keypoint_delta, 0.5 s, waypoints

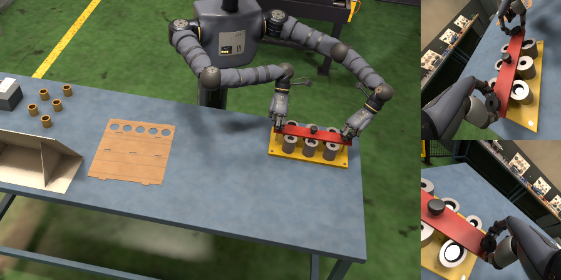R 359 1253 1314, 0 100 0, -17 0 -99, 32, tips 12 22 124, 24 70 125, 6 69 125, -11 43 56, -22 42 51. L 644 1252 1259, 0 100 0, 83 0 56, 32, tips 14 -23 124, 25 -69 126, 7 -70 125, -10 -43 56, -22 -42 51. Base. Camera 1371, 4 72 69, 100 -5 0

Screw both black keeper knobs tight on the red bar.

R503499499475501517524501483t501488500i500512500m500512500r501498503l500499503 L501500499495500531506500472t501512500i500487500m500489500r500501504l500501503 B500500500
